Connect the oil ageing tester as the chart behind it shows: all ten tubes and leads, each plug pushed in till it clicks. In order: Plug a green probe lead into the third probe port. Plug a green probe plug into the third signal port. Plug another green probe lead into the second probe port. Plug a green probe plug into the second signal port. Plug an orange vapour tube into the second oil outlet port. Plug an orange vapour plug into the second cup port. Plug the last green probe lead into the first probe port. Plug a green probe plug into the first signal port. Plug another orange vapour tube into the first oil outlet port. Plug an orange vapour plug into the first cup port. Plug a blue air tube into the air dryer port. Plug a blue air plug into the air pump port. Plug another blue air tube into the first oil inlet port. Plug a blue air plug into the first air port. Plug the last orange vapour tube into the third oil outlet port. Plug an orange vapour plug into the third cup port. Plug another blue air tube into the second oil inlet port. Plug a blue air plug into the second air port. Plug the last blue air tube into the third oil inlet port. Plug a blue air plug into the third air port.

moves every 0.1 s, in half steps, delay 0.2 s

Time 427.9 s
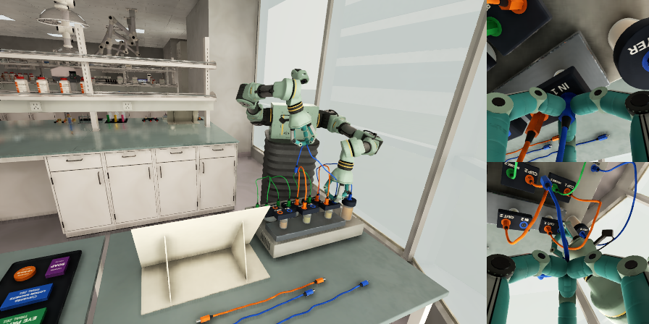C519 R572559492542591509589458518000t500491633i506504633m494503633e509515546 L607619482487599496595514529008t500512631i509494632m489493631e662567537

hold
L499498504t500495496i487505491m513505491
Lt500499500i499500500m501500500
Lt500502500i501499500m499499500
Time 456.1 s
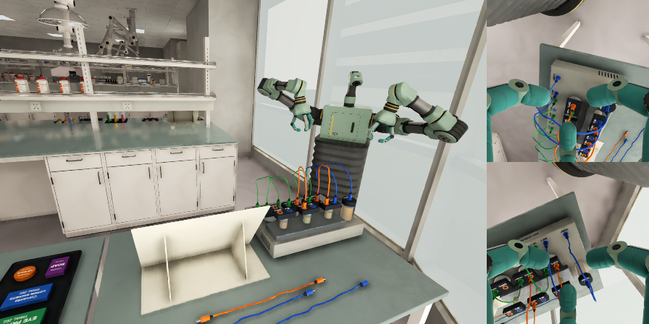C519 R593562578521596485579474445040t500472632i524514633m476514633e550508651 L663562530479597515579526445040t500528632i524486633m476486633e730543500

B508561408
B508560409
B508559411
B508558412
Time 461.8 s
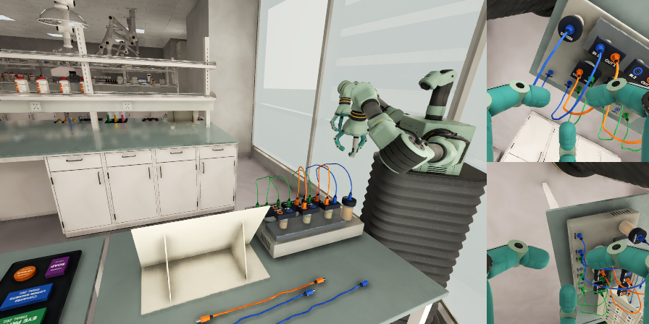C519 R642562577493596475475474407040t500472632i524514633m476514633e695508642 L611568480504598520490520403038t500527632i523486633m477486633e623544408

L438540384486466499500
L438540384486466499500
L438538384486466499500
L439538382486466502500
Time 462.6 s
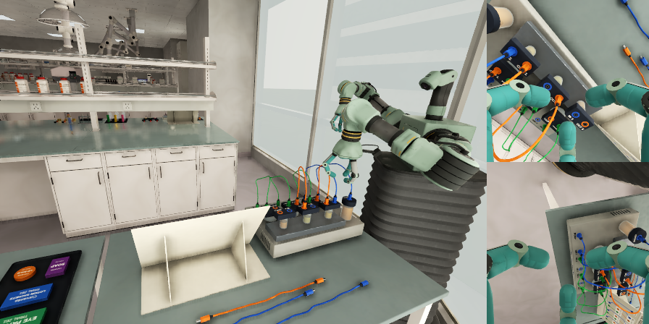C519 R642562577493597475475474407040t500472632i524514633m476514633e695508642 L592581444500600508525508403038t500527632i523486633m477486633e638547392

L453568411490476500500
L462588428492484501500
L473608449
L479622461
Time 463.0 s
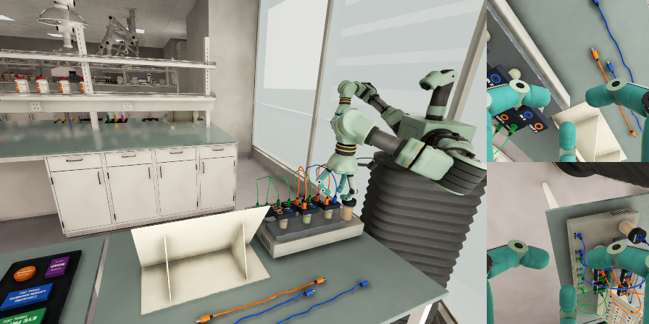C519 R642562577493597475475474407040t500472632i524514633m476514633e695508642 L582592425501600501541501409038t500527632i523486633m477486633e641550390

L484630468499498502500
L488632470
L488632470
L486632472
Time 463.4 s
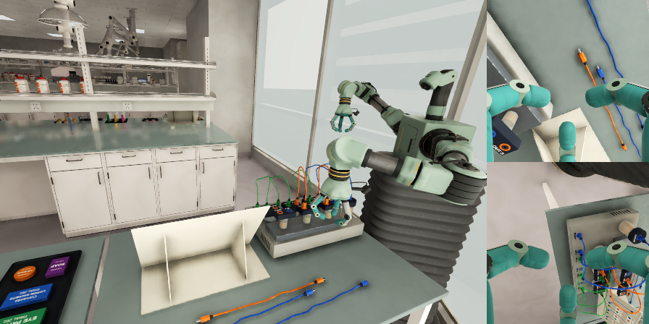C519 R642562577493597475475474407040t500472632i524514633m476514633e695508642 L578610420501600500542500409038t500527632i523486633m477486633e642557389

L488630473
L487622475
L490598480
L494570485
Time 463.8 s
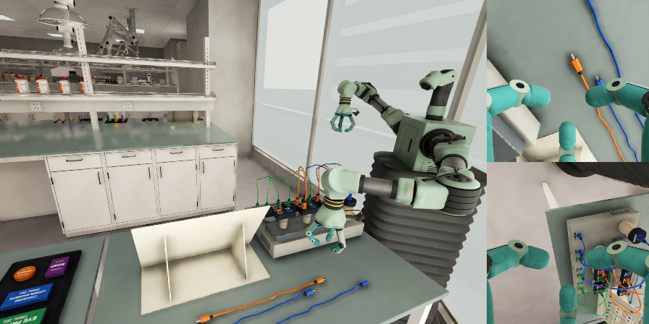C519 R642562577493597475475474407040t500472632i524514633m476514633e695508642 L576632415501600500542500409038t500527632i523486633m477486633e641565390

L498538493
L501516496
hold
hold
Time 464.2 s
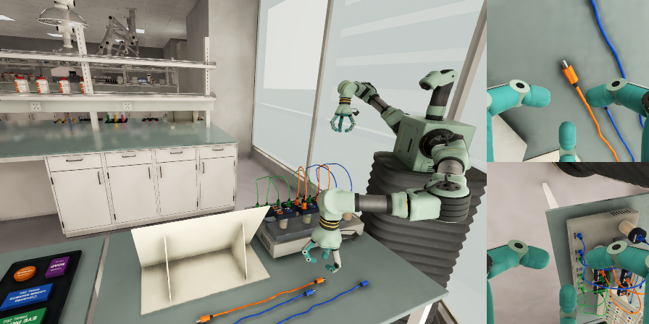C519 R642562577493597475475474407040t500472632i524514633m476514633e695508642 L574643413500600500542500409038t500527632i523486633m477486633e641569392

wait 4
L502494501
hold
hold
L503496502
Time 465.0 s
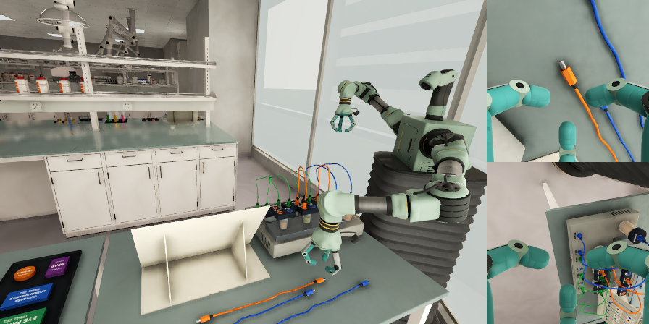C519 R642562577493597475475474407040t500472632i524514633m476514633e695508642 L574644412500600500542500409038t500527632i523486633m477486633e641569392

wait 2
L503508502
L502522504
L502546507500502500500
L501564508
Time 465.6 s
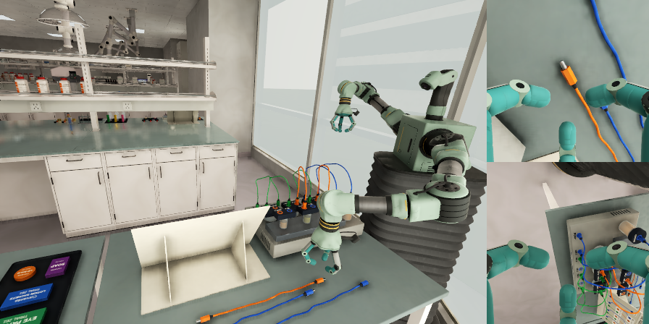C519 R642562577493597475475474407040t500472632i524514633m476514633e695508642 L574645412500600500542500409038t500527632i523486633m477486633e640570392

L502574507
L502572504
L502560504
L503544502
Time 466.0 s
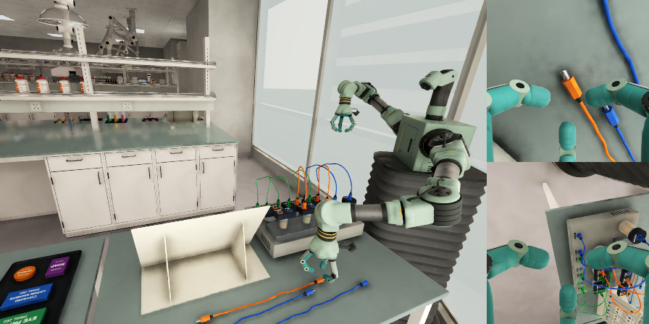C519 R642562577493597475475474407040t500472632i524514633m476514633e695508642 L574656413500600500541500409038t500527632i523486633m477486633e639575395

L503528502
L502514501
L502506501
hold
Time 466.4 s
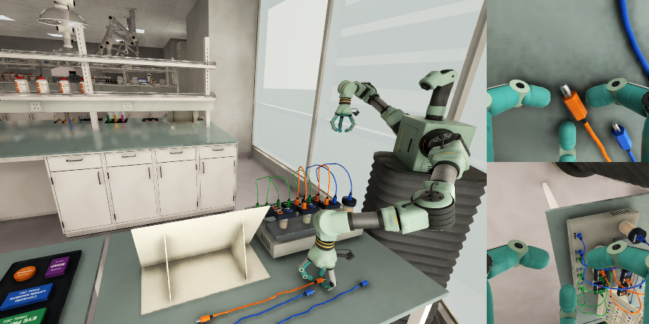C519 R642562577493597475475474407040t500472632i524514633m476514633e695508642 L574662414500600500541500409038t500527632i523486633m477486633e638578397

L503500500500502500500m499500500
hold
L503500500
Li501500500
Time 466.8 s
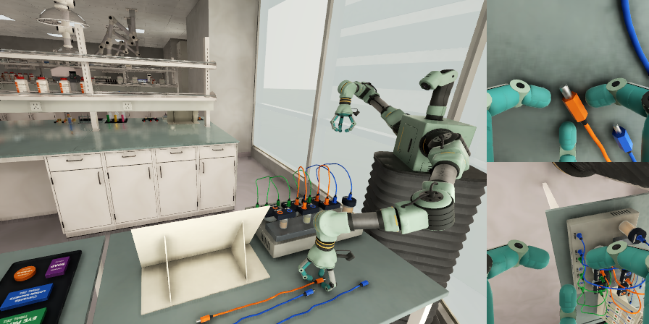C519 R642562577493597475475474407040t500472632i524514633m476514633e695508642 L574662414500600500541500409038t500527632i523486632m477487632e638578397

Lt500495500i496503500m504502500
hold
hold
Lt500497501i496502501m504502501
Li496502501m503502501
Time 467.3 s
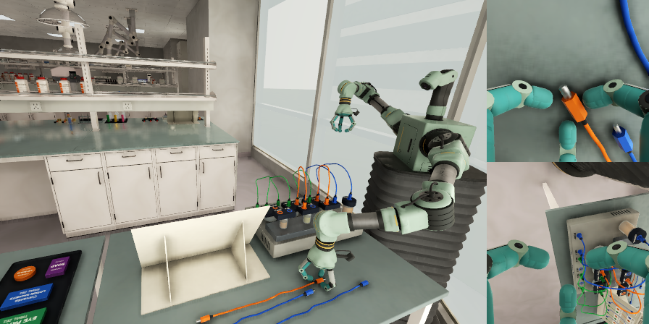C519 R642562577493597475475474407040t500472632i524514633m476514633e695508642 L574663414500600500541500409030t500523632i520489632m480488632e638578397

Lt500497500m504502500
Lt500497500i496502500m504503500
Lt500496500i496503500m504503500
Lt500501500i496502500m499500500
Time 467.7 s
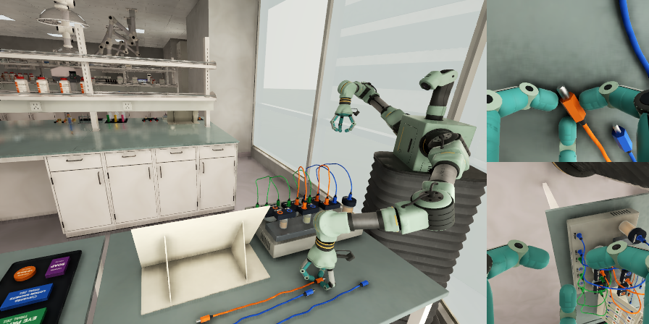C519 R642562577493597475475474407040t500472632i524514633m476514633e695508642 L574662414500600500541500409021t500520632i516491632m484491632e638578397

Lt500495497i493504495m507504495
Lt500489492i486508488m515509488
Lt500483488i481511482m521512482
Lt500485490i485511487m516511487
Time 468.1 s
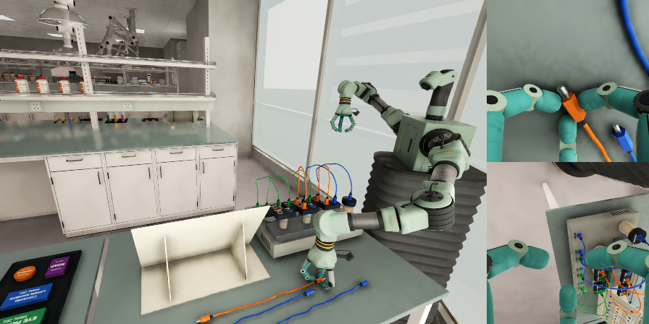C519 R642562577493597475475474407040t500472632i524514633m476514633e695508642 L574663414500600500541500409016t500519632i511492631m487492631e638579397

Lt500483490i487511488m513511489
hold
Lt500484490
L503500502
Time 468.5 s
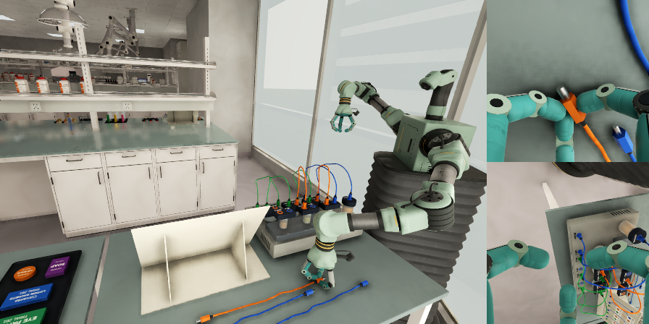C519 R642562577493597475475474407040t500472632i524514633m476514633e695508642 L574663414500600500541500409009t500517631i506492629m494492628e638578397

Lt500486492i489511489m511511490
Lt500489494i491509492m508509493
Lt500490494i493508493m506508494
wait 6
L509494505
L517486508
L532472514
L545460520t500493496i496506496m503506497
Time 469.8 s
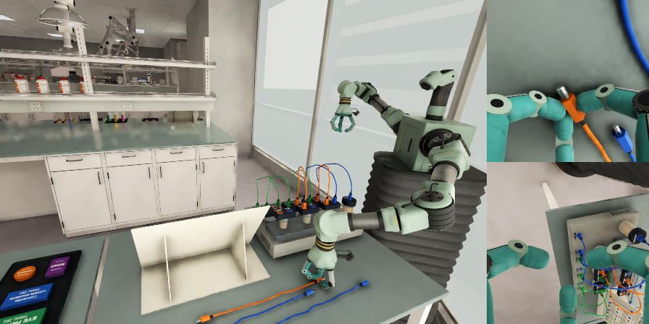C519 R642562577493597475475474407040t500472632i524514633m476514633e695508642 L575662414500600500541500409009t500517632i506492629m494492629e639578396

L565462530502498501500t500495498i500504499m499504499
L583472536t500498499i503503501m497503501
L594484542
L599490546t500497498e537476468
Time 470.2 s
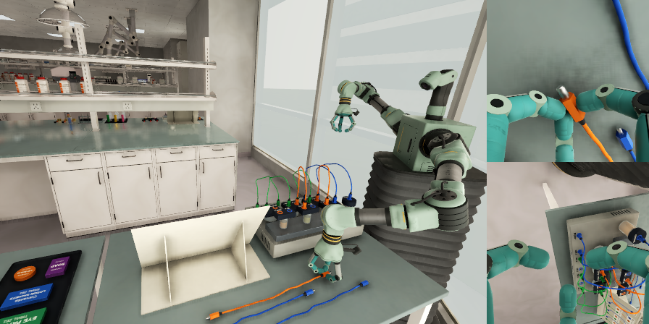C519 R642562577493597475475474407040t500472632i524514633m476514633e695508642 L584657418500600500541500409010t500518632i507492630m493492629e645574390

L599496546
L596500546
L584508539
L565514530
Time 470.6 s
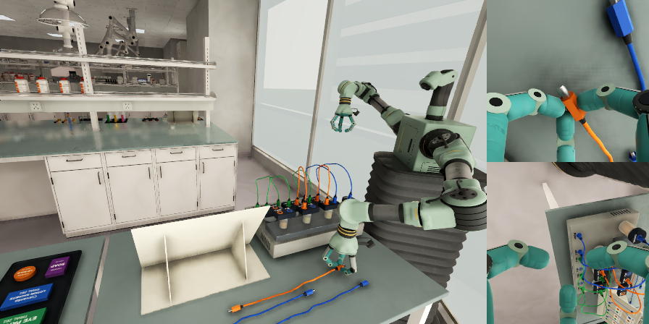C519 R642562577493597475475474407040t500472632i524514633m476514633e695508642 L599657425499600500541501409011t500518632i508493630m492492630e651570385

L542518517
L521518509
hold
hold
